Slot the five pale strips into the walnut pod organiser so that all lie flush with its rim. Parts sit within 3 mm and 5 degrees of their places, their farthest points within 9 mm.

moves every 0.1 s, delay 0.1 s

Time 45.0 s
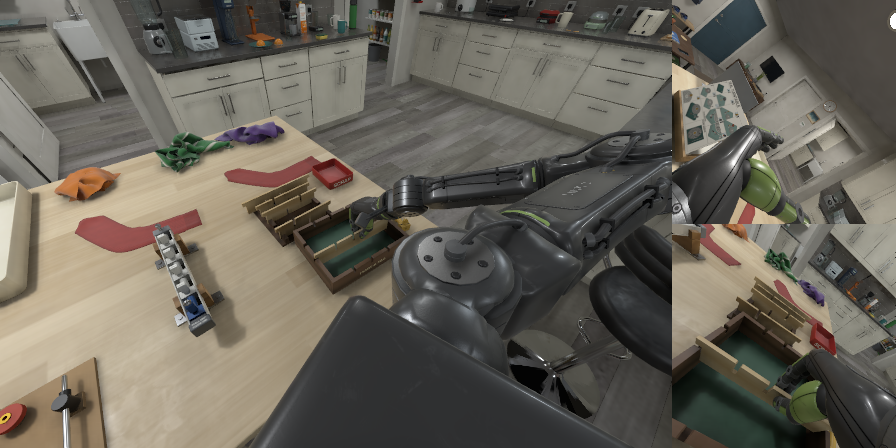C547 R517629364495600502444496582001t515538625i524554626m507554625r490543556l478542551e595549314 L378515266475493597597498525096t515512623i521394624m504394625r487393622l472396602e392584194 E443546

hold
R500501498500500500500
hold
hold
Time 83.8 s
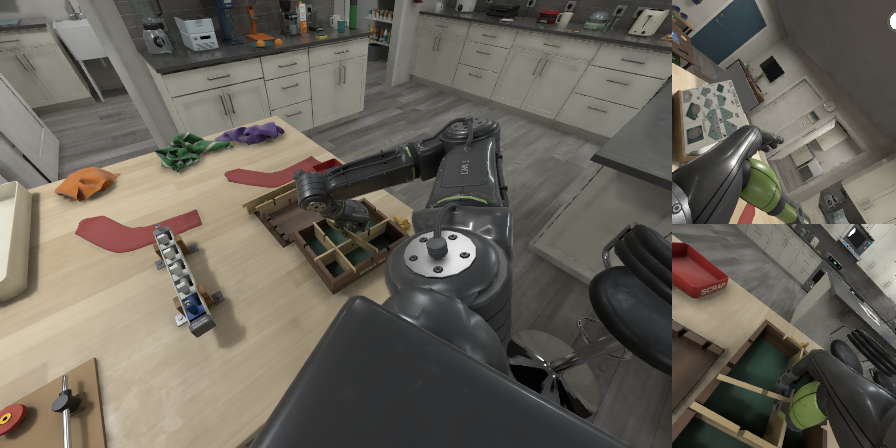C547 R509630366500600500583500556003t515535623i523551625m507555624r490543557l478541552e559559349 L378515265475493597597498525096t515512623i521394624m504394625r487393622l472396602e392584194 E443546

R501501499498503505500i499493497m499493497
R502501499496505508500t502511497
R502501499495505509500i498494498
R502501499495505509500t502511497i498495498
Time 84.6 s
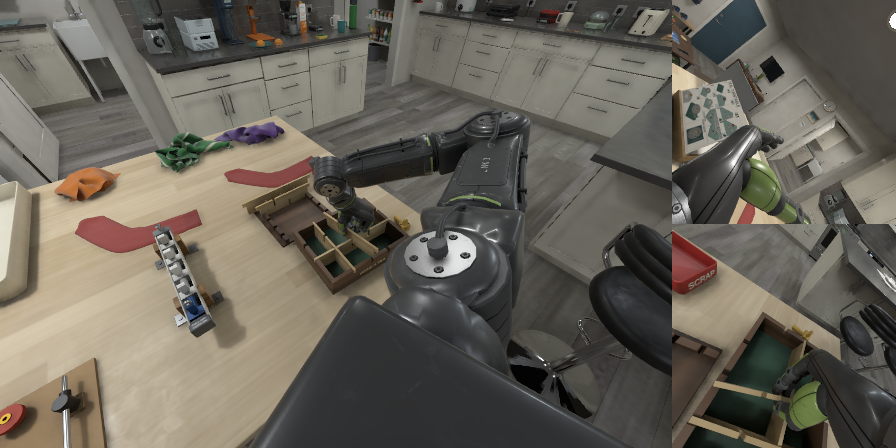C547 R509630366480598492587521545004t514534624i523550625m507555624r490543556l478542551e567555344 L378515265475493597597498525096t515512623i521394624m504394625r487393622l472396602e392584193 E443546

hold
Rt503510497i499497499m499492496
hold
hold
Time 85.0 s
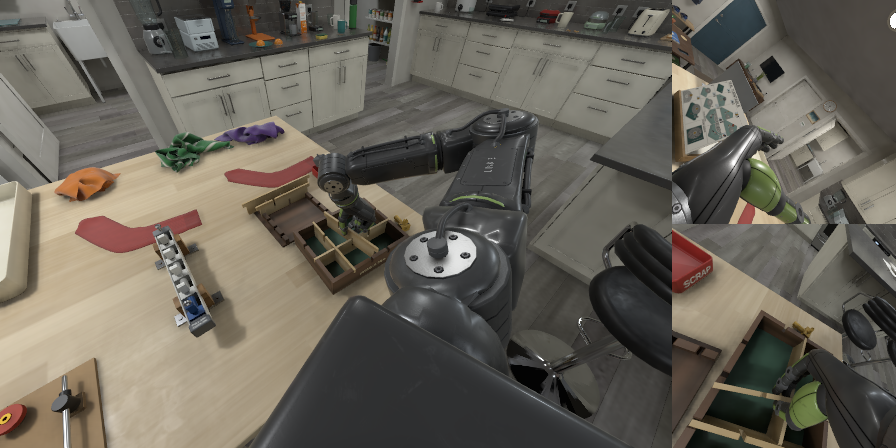C547 R509630366477597490587525542003t514534624i523550625m507556624r490543556l478542551e568554343 L378515265475493597597498525096t515512623i521394624m504394625r487393622l472396602e392584193 E443546

R499501498t503509497
Rt502506498i500498499m499494497
Rt501502499i500499499m500498499
Rt500499500i500501500m500501500
Rt500497500i500503500m500503500
Rt500495500i500505500m500505500
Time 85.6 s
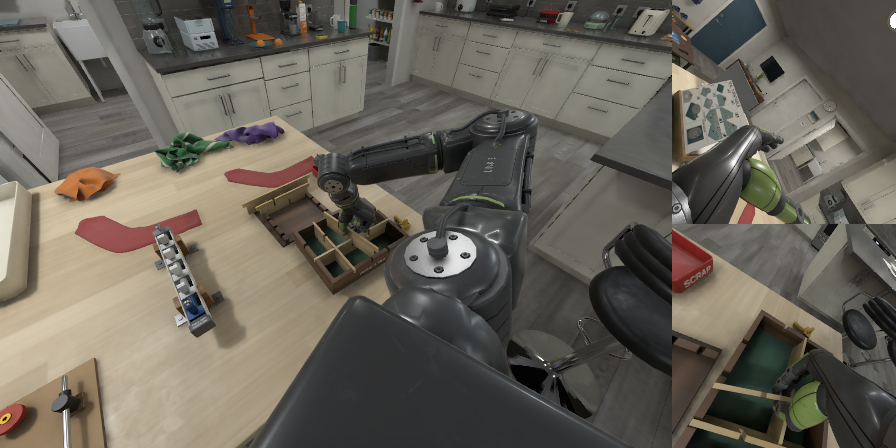C547 R509630366477597490587525542005t514533623i524551625m507556624r490543556l478542551e568554343 L378515265475493597597498525096t515512623i521394624m504394625r487393622l472396602e392584193 E443546

hold
R501500499t500499500i500504500
Rt501501501i500508501m500502501r500500503l500500503
Ri500507500r500498506l501498505
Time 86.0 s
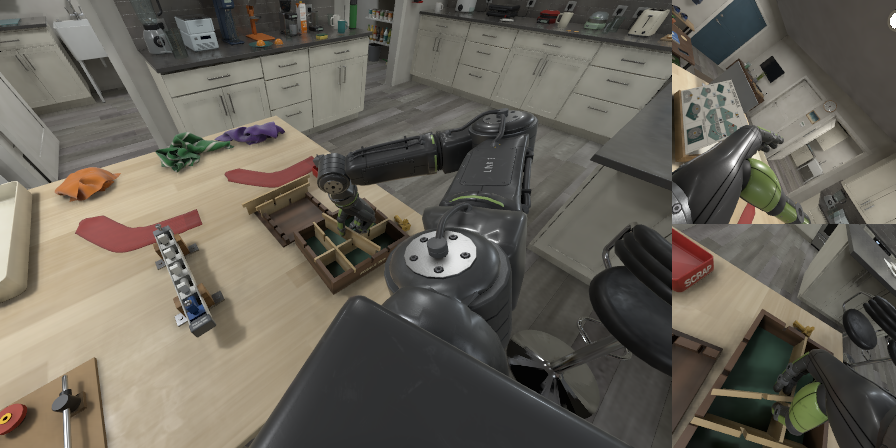C547 R509630366477597490587525542014t514529623i524556625m507561624r490543556l478542551e568554344 L378515265475493597597498525096t515512623i521394624m504394625r487393622l472396602e392584194 E443546

R499500497501498499500r500499504l501497506
R497499496502496497500i500502500r500498506l500499503
R497496497503494496500m500501500r500498503l500500502
R499494498503493495500r500498503l500500502
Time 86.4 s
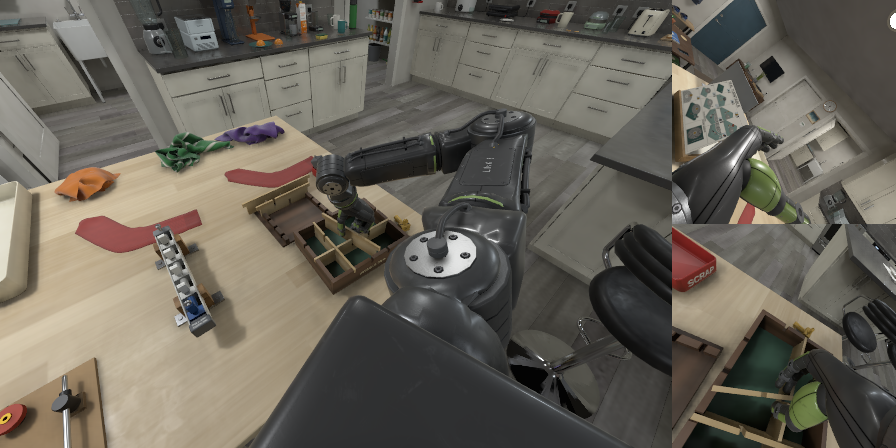C547 R509630365478597491587524544017t515530624i524563625m507562625r490542561l478540556e567555344 L378515265475493597597498525096t515512623i521394624m504394625r487393622l472396602e392584194 E443546

R500493497504491494500r500500502
R501493496504490493500
R503495494504490493500l501500501
R504498493504490494500
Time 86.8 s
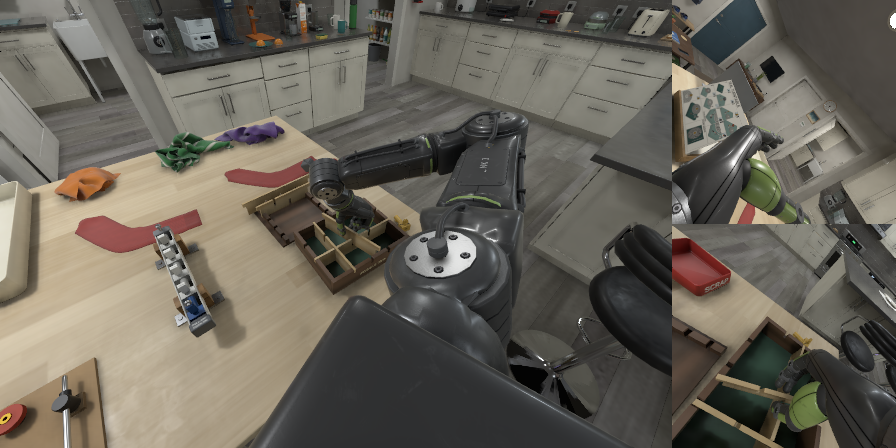C547 R509626365489599494581512557018t515530624i524563625m507563625r490540565l478540559e566556345 L378515265475493597597498525096t515512623i521394624m504394625r487393622l472396602e392584194 E443546

R505500492504491494500
R505500492504493495500
R504501494502496497500
R503501496
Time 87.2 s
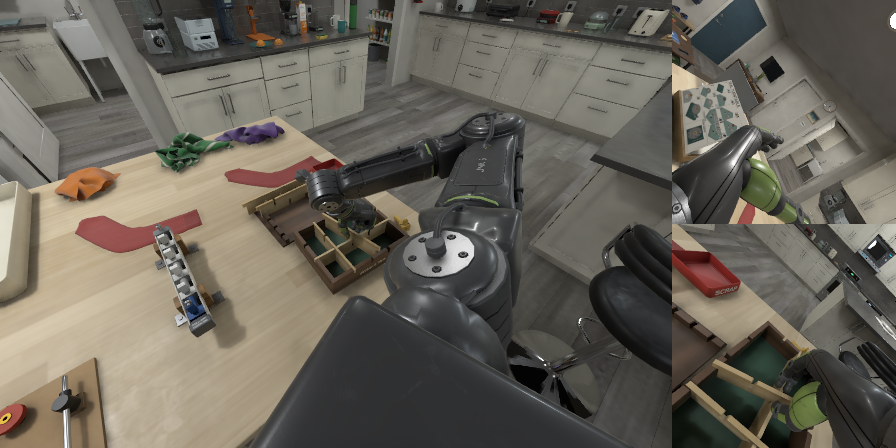C547 R511626362498600499573502568018t515530624i524563625m507563625r490540566l479540559e565556345 L378515265475493597597498525096t515512623i521394624m504394625r487393622l472396602e392584194 E443546

R502501498500500499500
hold
hold
Rt500505500i500495500m499496500
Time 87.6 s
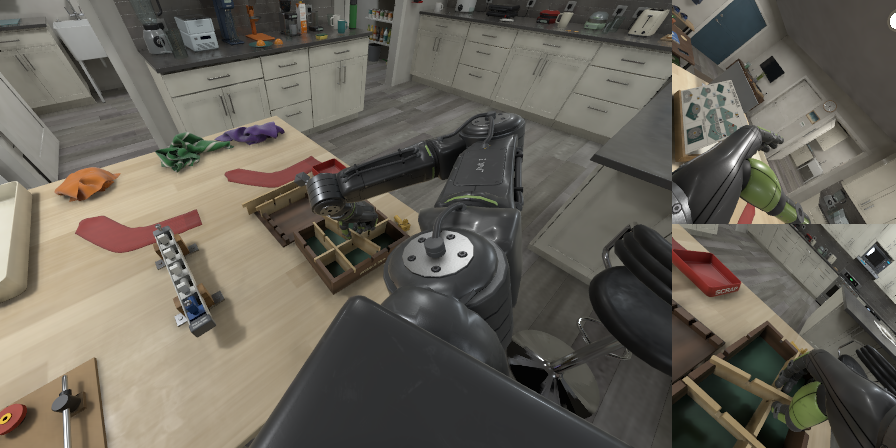C547 R512626361500600499573500569018t515530624i524563625m507563625r490540566l479540559e565556345 L378515265475493597597498525096t515512623i521394624m504394625r487393622l472396602e392584194 E443546

hold
Rt500505500i500494500m500496500
Rt500505500i500494500m500496500
Rt500504500i500494500m500496500
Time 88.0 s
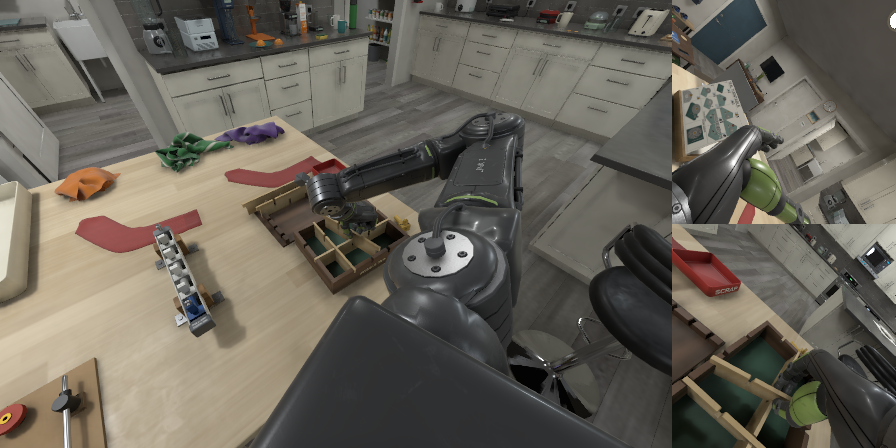C547 R512626361500600499573500569009t515535624i524558626m506559625r490540566l479540559e565556345 L378515265475493597597498525096t515512623i521394624m504394625r487393622l472396602e392584194 E443546

Rt500505500m500496500
Rt500501500i500498499m500499500
Rt501506498i499497498m500499499
Rt501510496i499495498m500497498r500500497l500500498
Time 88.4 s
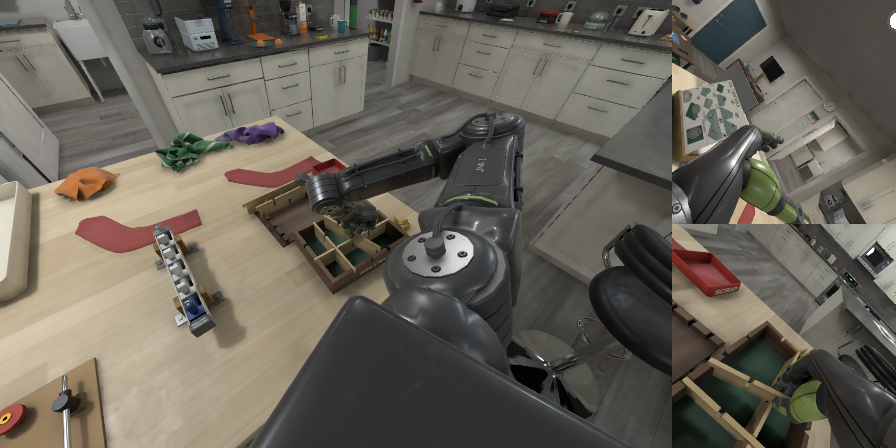C547 R512626362500600499573500569004t515537625i524555626m506557626r490540566l479540559e565556345 L378515265475493597597498525096t515512623i521394624m504394625r487393622l472396602e392584194 E443546

Rt501512496i498494498m500495498
Rt501511496r500500497l501500497
Ri498493498m499495498r500500497
Rr500500497l501500498
Rr500500497l500500498
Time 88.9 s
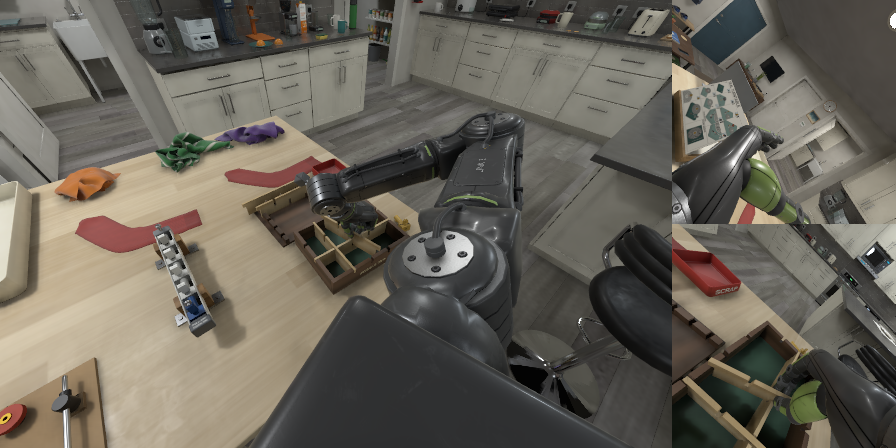C547 R512626361500600499573500569002t515539624i524554626m507557625r490540562l479540556e565556345 L378515265475493597597498525096t515512623i521394624m504394625r487393622l472396602e392584194 E443546

hold
Rt502512496r500500497l500500498
R500500498500501500500m500495497l500501498
R500501498500503501500t502513495i499493497r500501498l500501498
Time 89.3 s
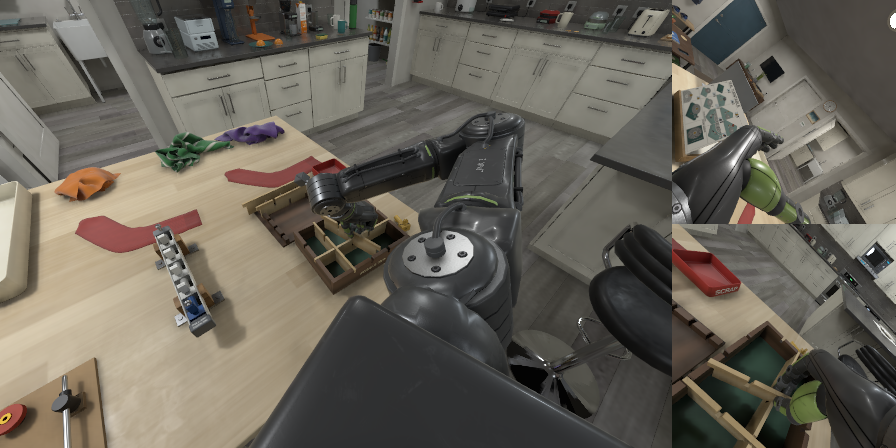C547 R512626361500600499573500569002t515538624i523554626m506557625r490540559l479540554e565556345 L378515265475493597597498525096t515512623i521394624m504394625r487393622l472396602e392584194 E443546

R500501499500506502500l500501498
R500500498500508502500m500495498r499501499
R500500498500510502500
R499500498499510502500
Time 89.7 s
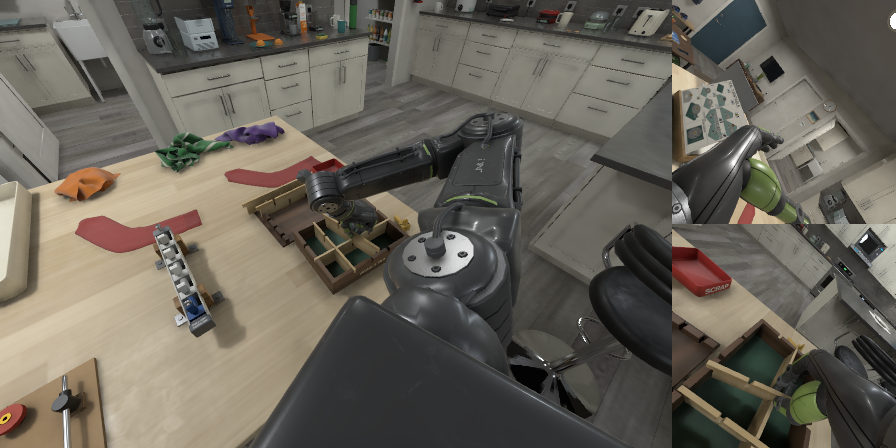C547 R512626361498600499579502561001t515539624i524554626m506557625r490541557l478541551e565556346 L378515265475493597597498525096t515512623i521394624m504394625r487393622l472396602e392584194 E443546

R499500498499510503500t502512496r500501499l500501500
R500500498500509503500
R500500498500507502500
R500500498500504501500
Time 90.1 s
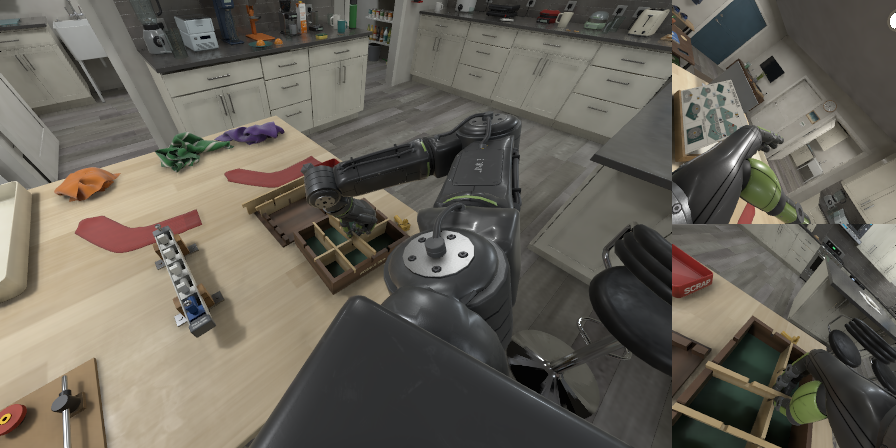C547 R512626361494600499587506549002t515539624i524554626m507557625r490542556l478542551e564557346 L378515265475493597597498525096t515512623i521394624m504394625r487393622l472396602e392584193 E443546

hold
hold
R499502498501501501500t502514495m499494497r500501499
R499503498
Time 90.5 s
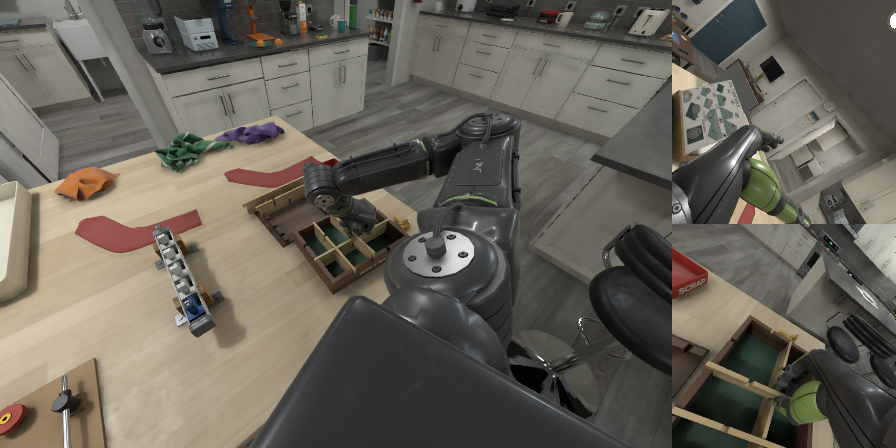C547 R512626361493600500588506547002t515539624i524554626m507557625r490542556l478542551e564557346 L378515265475493597597498525096t515512623i521394624m504394625r487393622l472396602e392584193 E443546

R500504498501502502500t503514495
R501505499500502503500
R502506499499502504500
R502506499498502505500
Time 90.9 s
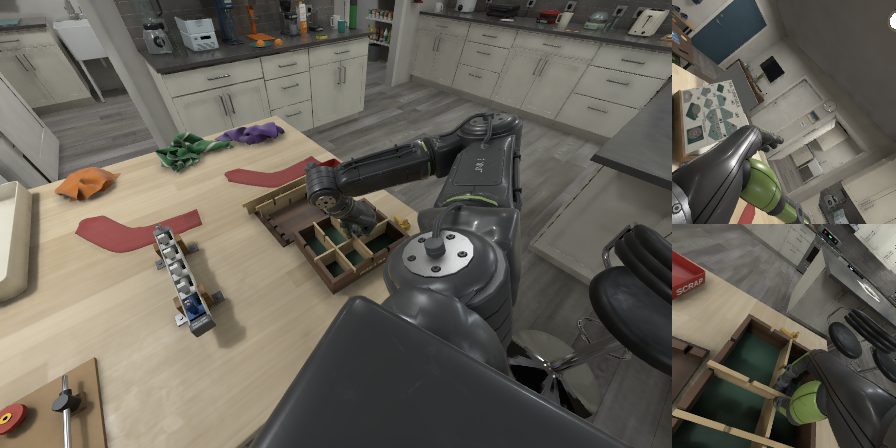C547 R511627361490599501589509544001t515539624i524554625m506556624r490543556l478542551e565556346 L378515265475493597597498525096t515512623i521394624m504394625r487393622l472396602e392584194 E443546

R502505499498501505500
R502504499499501504500
R501503499499500502500
hold
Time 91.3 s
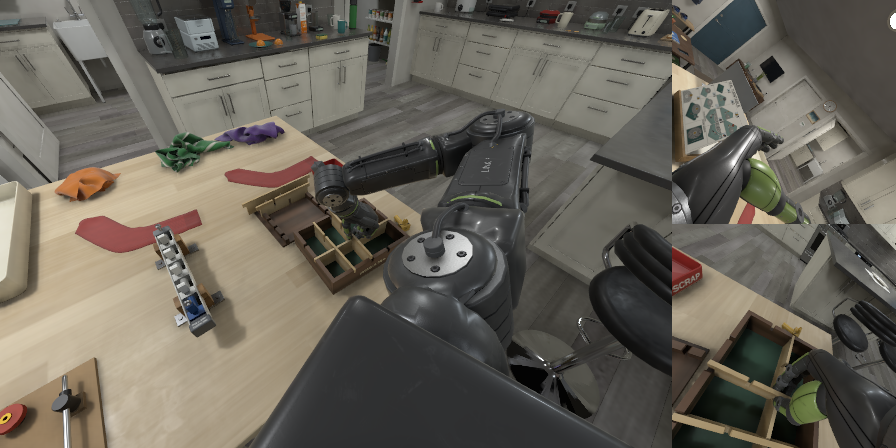C547 R512629361483599499589516542001t515538624i524554625m506556624r490543556l478542551e567555344 L378515266475493597597498525096t515512623i521394624m504394625r487393622l472396602e392584194 E443546

hold
hold
R500501499499498499500
R500500499499497497500m500495499
R500500499499498498500
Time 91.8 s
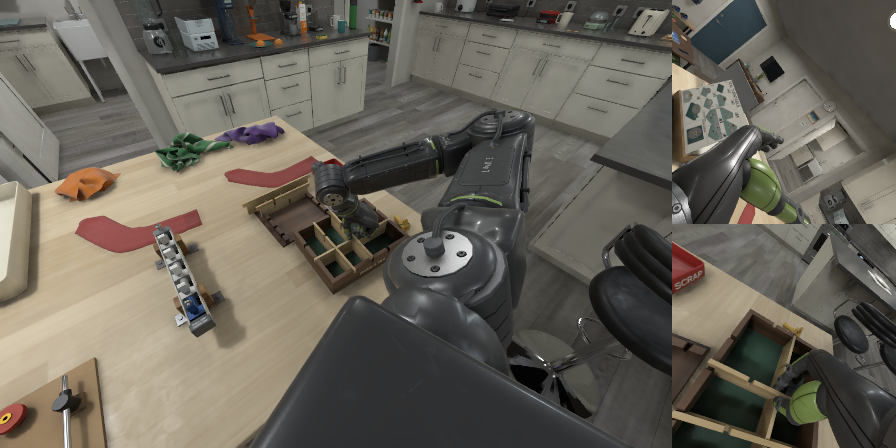C547 R512629361485599497588515544001t515538624i524554625m506556624r490543556l478542551e568555344 L378515266475493597597498525096t515512623i521394624m504394625r487393622l472396602e392584194 E443546

hold
R500501499
Rt502513496
hold
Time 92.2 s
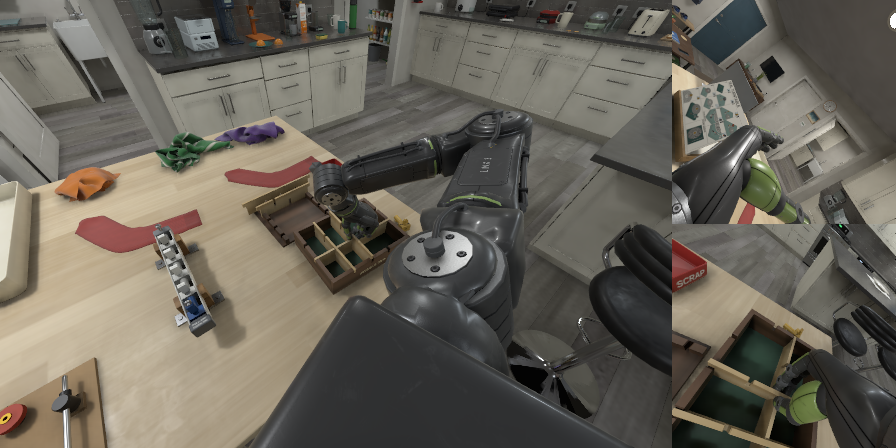C547 R512629361486599496588514545002t515538624i524554625m506556625r490543556l478542551e567555344 L378515265475493597597498525096t515512623i521394624m504394625r487393622l472396602e392584194 E443546

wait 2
Rt501510496i498495498m500497498
Rt500503499i499498500m500499500
Rt500499500i500501500m500501500
Rt500497500i501503500m500503500
Rt500495500i501507500m500505500
Rt501494500i501510500m500507500r500498504l501498502
Rt500496500i499506500m500504501r500499504l500499503
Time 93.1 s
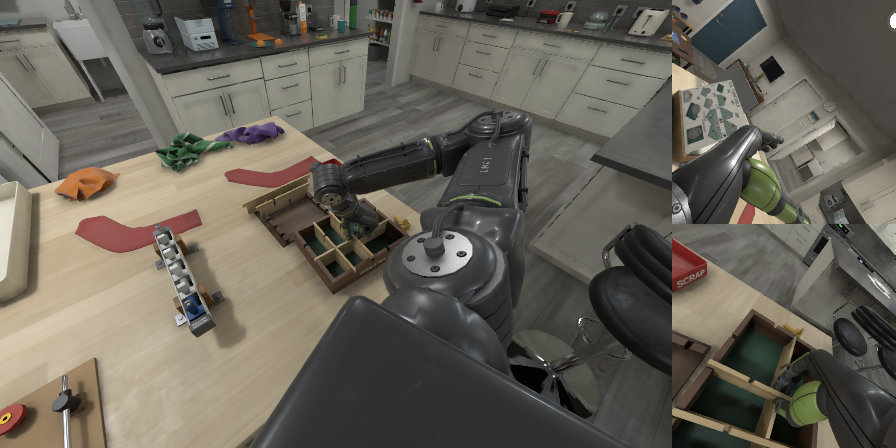C547 R512629361486599496588515545008t515535624i524557626m506559625r490543556l478542551e567555344 L378515266475493597597498525096t515512623i521394624m504394625r487393622l472396602e392584194 E443546

Ri499502500r500498507l501498505
R501499499m500499500l500499503
R500493498501498498500r500500504
R499488498502497496500r500500502l500500502
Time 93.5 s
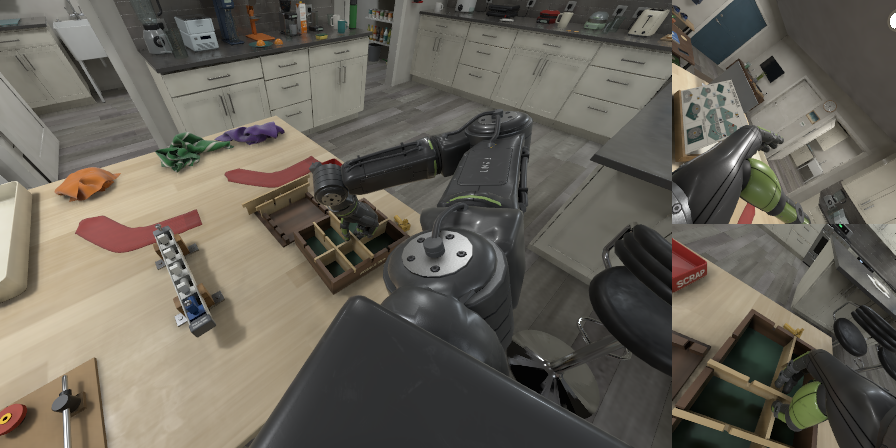C547 R512629361486599496588515545016t515531624i524563626m506563626r490540562l479540556e567555344 L378515265475493597597498525096t515512623i521394624m504394625r487393622l472396602e392584194 E443546

R497489498504496496500r500500502
R495492497507495497500r500500502
R492495496510495498500r500500502l500500502
R491499496510496500500
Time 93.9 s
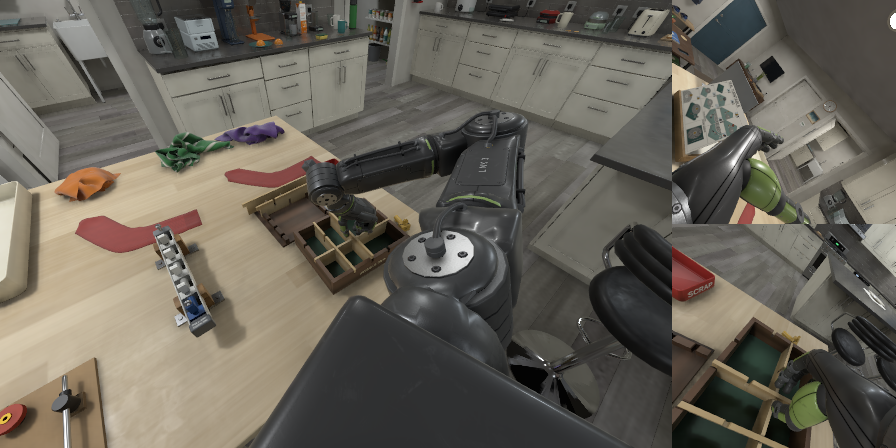C547 R511624361491600502586507551016t515531624i524563626m506562625r490540565l478540558e565556345 L378515265475493597597498525096t515512623i521394624m504394625r487393622l472396602e392584194 E443546

R494503496508497500500
R497504497505498500500
R499505498
R500506499
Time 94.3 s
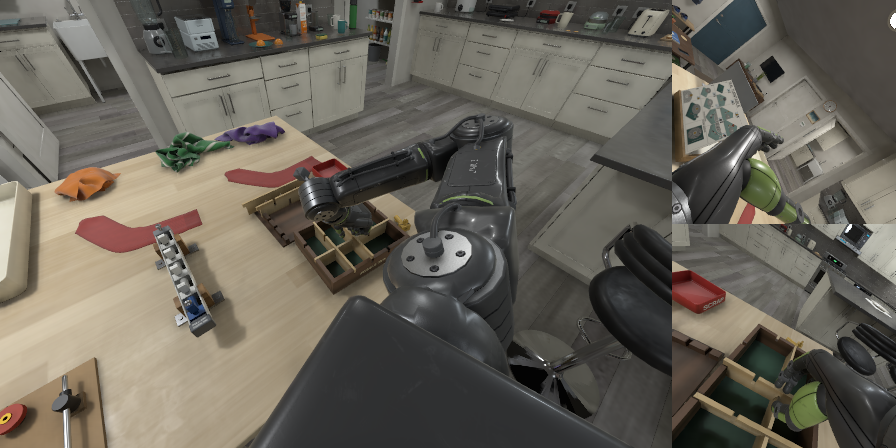C547 R508624361491599513583500556016t515531624i524563626m506562625r490541566l478540559e562558347 L378515265475493597597498525096t515512623i521394624m504394625r487393622l472396602e392584194 E443546

R500507499
R500508498m500502501
R500509498m500502502
R501510497m500503502
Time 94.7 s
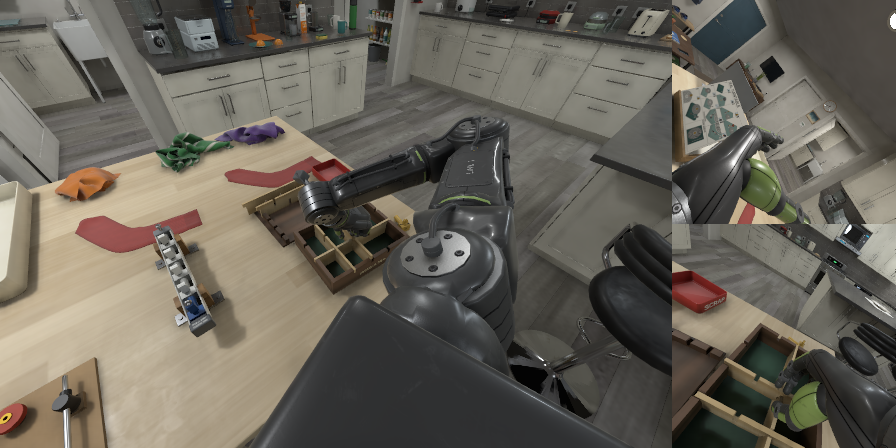C547 R508626361491599514583500556015t515531624i524563626m506561624r490541566l478540559e562559348 L378515266475493597597498525096t515512623i521394624m504394625r487393622l472396602e392584194 E443546

R500509497m500504503
R500510497m500505504
Rm500505505
Rm500506506
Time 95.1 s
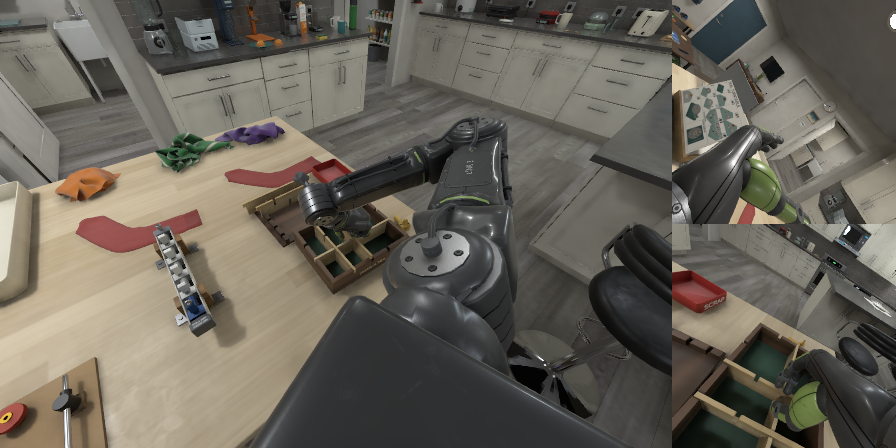C547 R508627361492599514583499556015t515531624i524563626m506560622r490541566l478540559e561559348 L378515266475493597597498525096t515512623i521394624m504394625r487393622l472396602e392584194 E443546

Rm500507507
Rm500508507
Rm500509507
R499507497m499510507
R499506496
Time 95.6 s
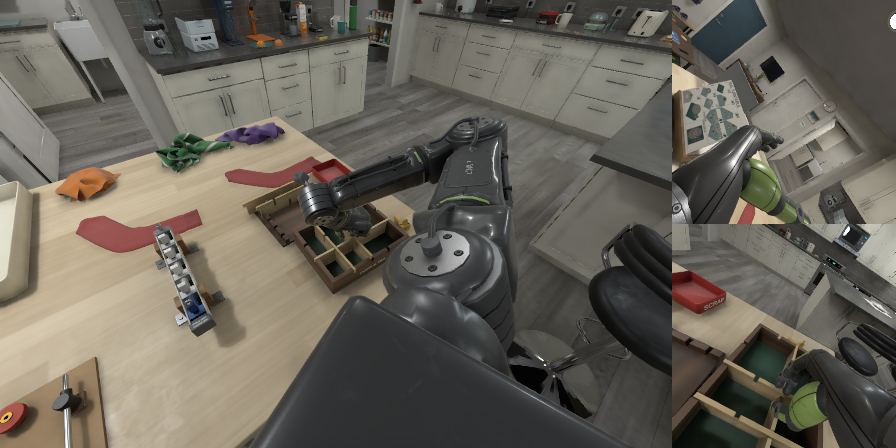C547 R508626362492599514583499556015t515531624i524563626m506559624r490541566l478540559e561559348 L378515266475493597597498525096t515512623i521394624m504394625r487393622l472396602e392584194 E443546

R500510497498500501500m499510506
R501514498m500510505
R501516497
R501516497m500511505
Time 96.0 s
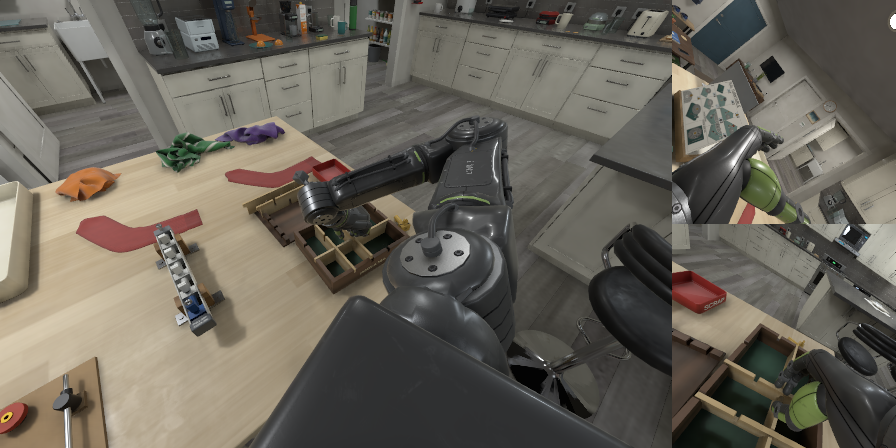C547 R508626362492599514583499555015t515531624i524563626m506560625r490541566l478540559e561559348 L378515266475493597597498525096t515512623i521394624m504394625r487393622l472396602e392584195 E443546

Rm500512506
Rm500513506
R500515497
Rm500514507
R500513497m500515508
R500509497498499502500
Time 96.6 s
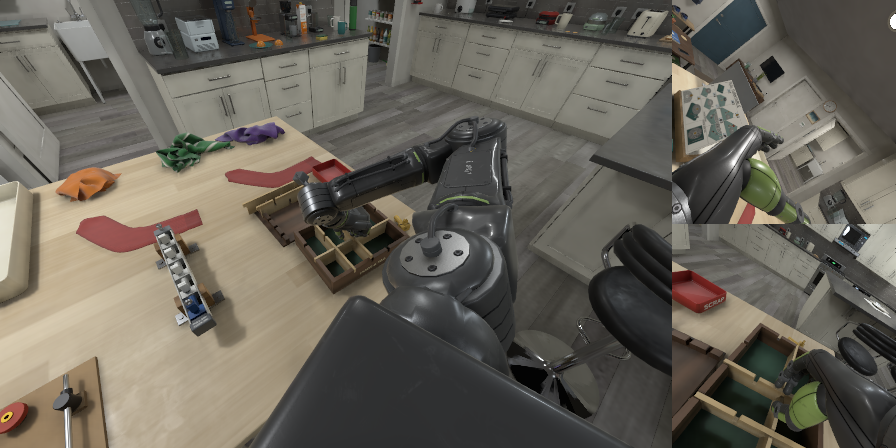C547 R508626362492599514583499555015t515531624i524563626m506560623r490541566l478540559e561559349 L378515266475493597597498525096t515512623i521394624m504394625r487393622l472396602e392584195 E443546

R501505496m500515508
R501510497m500515507
R502517499
R502518499498500501500
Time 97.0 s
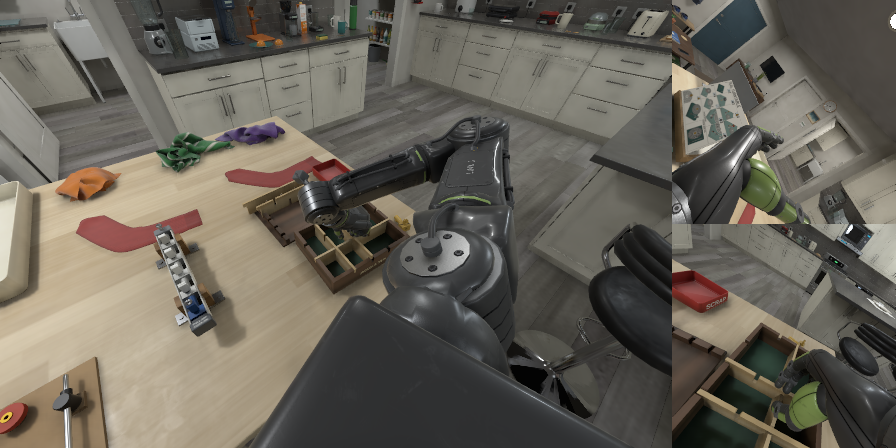C547 R507626361491599514583500556016t515531624i524563626m506562626r490541566l478540559e562559348 L378515266475493597597498525096t515512623i521394624m504394625r487393622l472396602e392584194 E443546

R501518498
hold
Rm500516508
hold
hold
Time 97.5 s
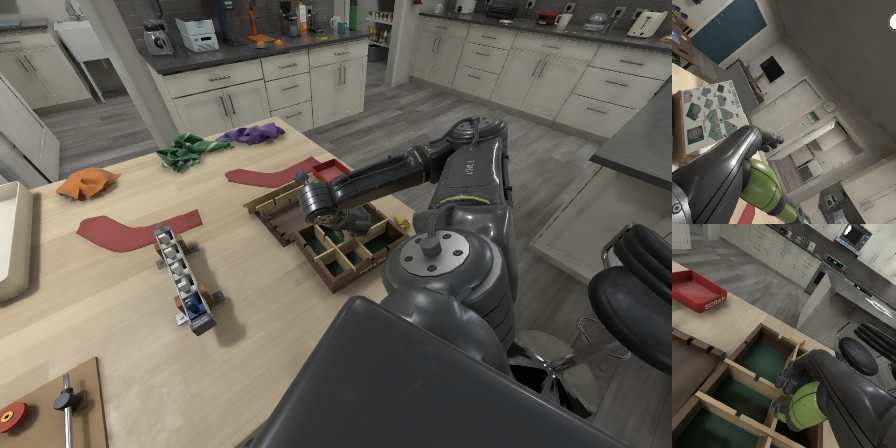C547 R508626362492599514583499556015t515531624i524563626m506561624r490541566l478540559e561559349 L378515266475492597597498525096t515512623i521394624m504394625r487393622l472396602e392585195 E443546

R501510497m500517508
R500505497
R501509498
R503513499
R503517499
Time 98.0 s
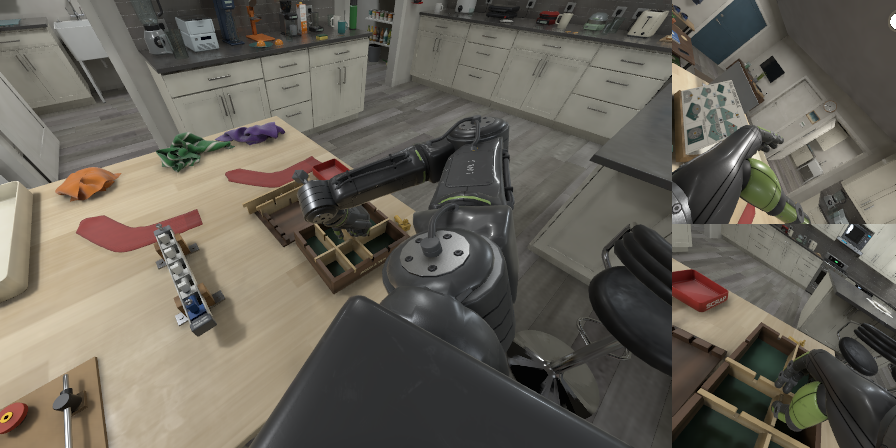C547 R507625361491599513583500556017t515531624i524563626m506563626r490541566l478540559e562559348 L378515266475493597597498525096t515512623i521394624m504394625r487393622l472396602e392584194 E443546

R502520499
R501520498m501516506
R501520498
R501520497m501518508
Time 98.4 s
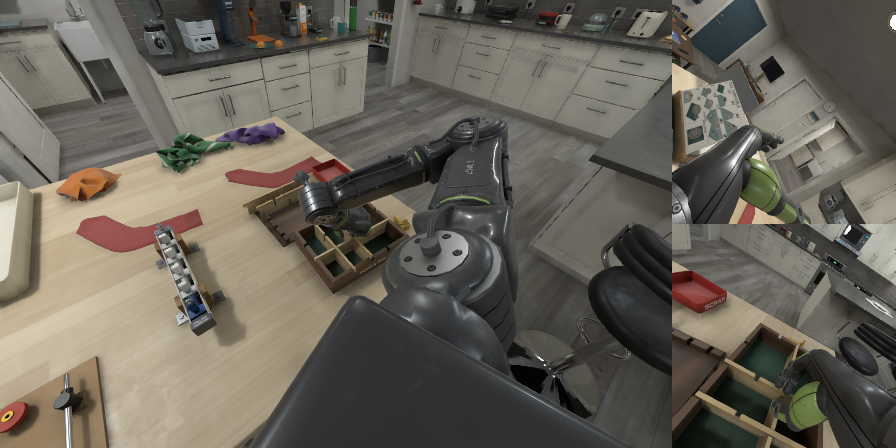C546 R507626362491599514583499556015t515531624i524563626m506561624r490541566l478540559e561559349 L378515266475492597597498525096t515512623i521394624m504394625r487393622l472396602e392584195 E443546

hold
Rm500519509
hold
R500517497m500518509
R500511497
R501506497497499502500m499517509
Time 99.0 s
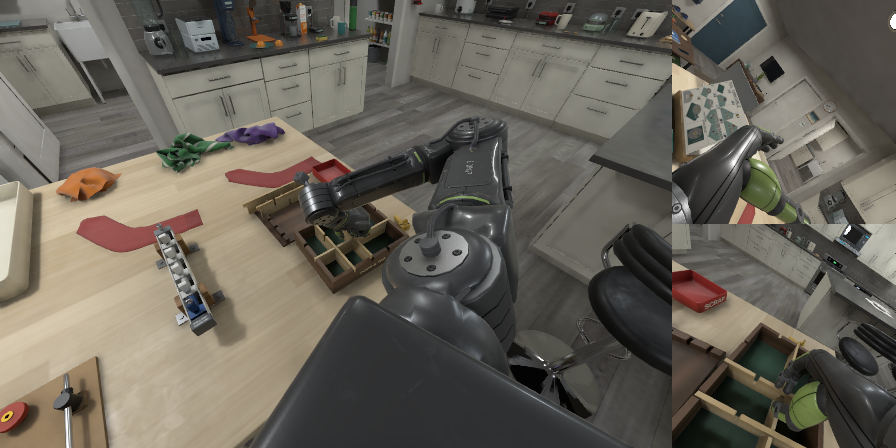C546 R508627362492599514583499556016t515531624i524563626m506561623r490541566l478540559e561559349 L378515266475492597597498525096t515512623i521394624m504394625r487393622l472396602e392584195 E443546

R502509498
R502515499
R502520498m500515506
R502523498
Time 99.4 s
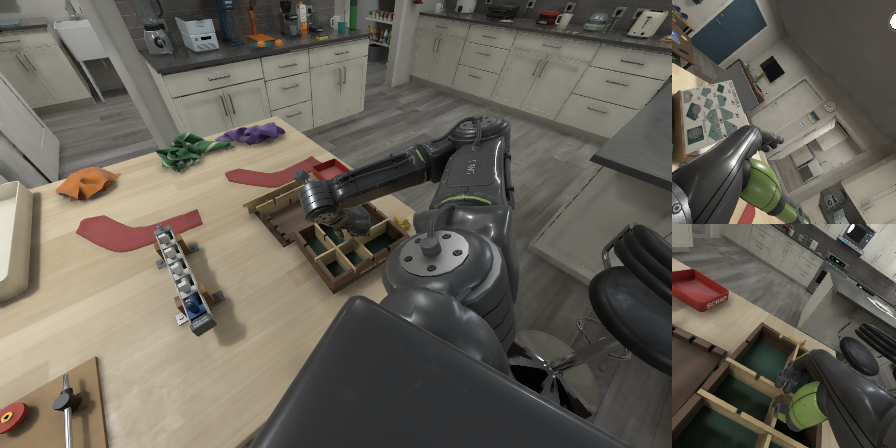C547 R507626361491599513583500556016t515531624i524563626m506562625r490541566l478540559e562559348 L378515266475493597597498525096t515512623i521394624m504394625r487393622l472396602e392584195 E443546

R501523498497500501500
R500523497
R500522496
hold
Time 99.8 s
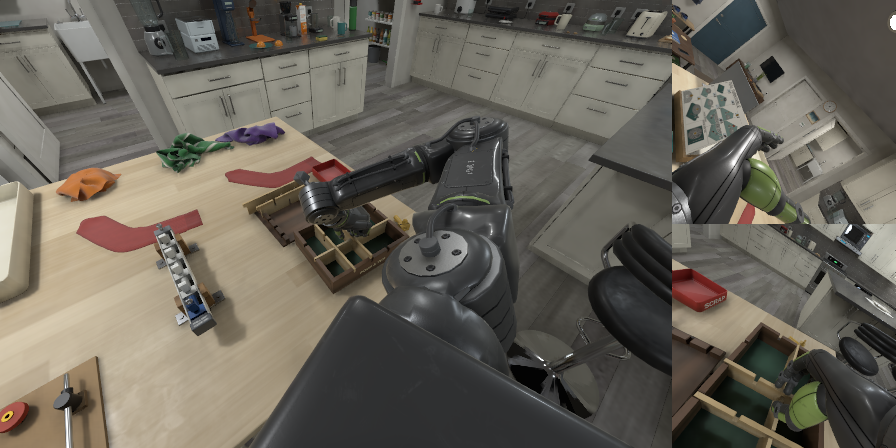C546 R508627363492599513583500556015t515531624i524563626m506560621r490541566l478540559e561559349 L378515266475492597597498525096t515512623i521394624m504394625r487393622l472396602e392585195 E443546

Rm500518510
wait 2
R500516497
R500511498
R501509498
R501507499m501517509
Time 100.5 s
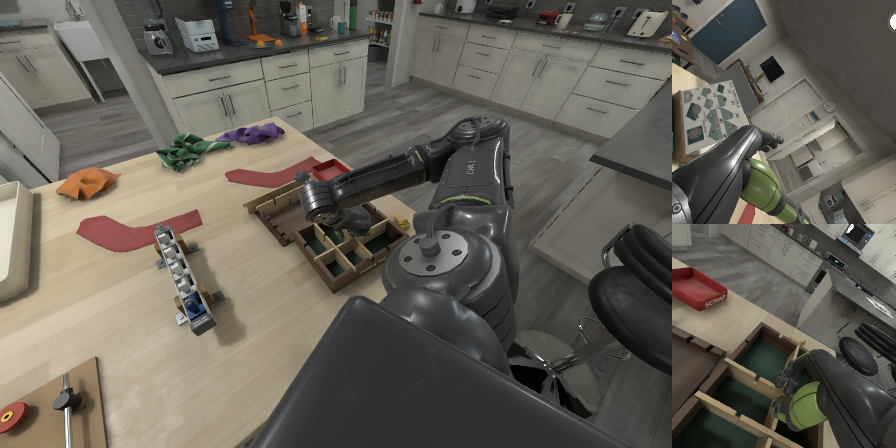C547 R508627362491599512583500556015t515531624i524563626m506560623r490541566l478540559e562559348 L378515266475493597597498525096t515512623i521394624m504394625r487393622l472396602e392584195 E443546

R502508500
R503508501
R503509501
R503509501m501518507
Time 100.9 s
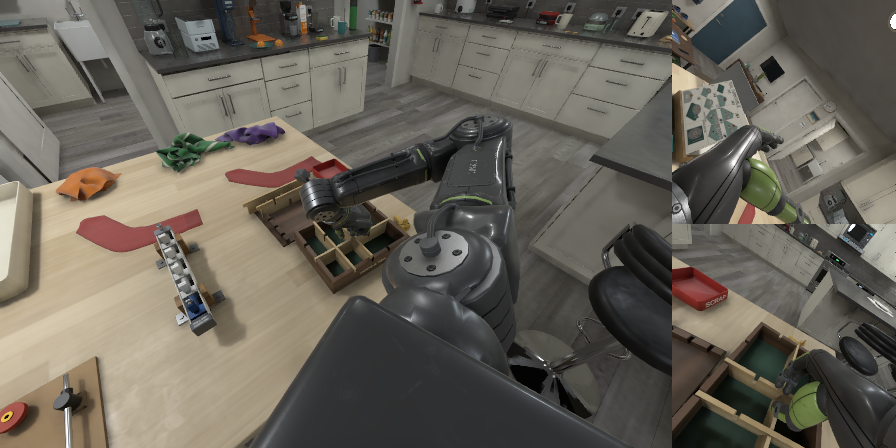C547 R508626362491599511583501556015t515531624i524563626m506560625r490541566l478540559e563558348 L378515266475493597597498525096t515512623i521394624m504394625r487393622l472396602e392584195 E443546

hold
Rm501517505
Rm501505501
Rm501503500
